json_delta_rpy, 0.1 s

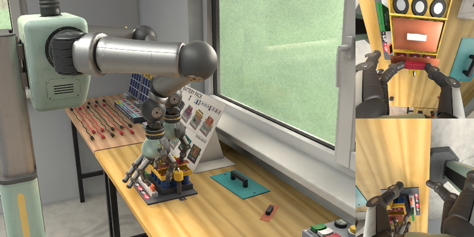R 302 -212 141, 1 -1 -100, -100 0 -1, 49, tips 0 -34 145, 23 102 129, 0 33 146, -23 103 129. L 419 -56 131, 0 0 -100, 100 0 0, 39, tips 0 29 145, 23 -78 145, 0 -27 146, -23 -78 145. Base. Camera -126 -1478 754, 35 89 -29, 92 -38 -4

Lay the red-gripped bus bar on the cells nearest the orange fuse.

{"left": {"position": {"x": -0.4, "y": -0.3, "z": -1.9}, "grip": 0.19}}
